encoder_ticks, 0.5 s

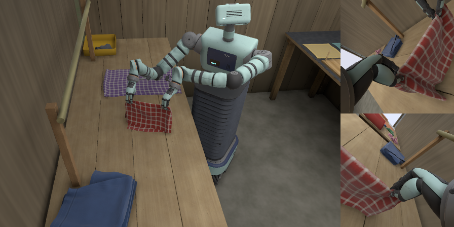R joints 47 31 9 93 66 -103 28, 628 -307 956, 16 3 -99, 96 23 17, 0, tips 10 30 104, 18 38 104, 3 41 106. L joints 102 14 -79 78 78 -100 119, 558 -117 955, 14 3 -99, -99 1 -14, 0, tips 14 -34 103, 18 -47 104, 4 -43 105. Torso joints 210. Base. Camera 1526 463 1893, -66 -37 -66, -52 85 4
2581,2401,2145,3106,2803,871,2370,0,10,30,104,18,38,104,3,41,106,3211,2212,1144,2937,2933,915,3405,0,14,-34,103,18,-47,104,4,-43,105,210,0,0,2048

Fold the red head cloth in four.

2503,2379,2168,3282,2734,800,2546,0,17,66,84,14,15,88,5,27,97,3196,2271,1148,3014,2845,1007,3286,0,18,-66,83,16,-26,93,4,-30,98,209,0,0,2048
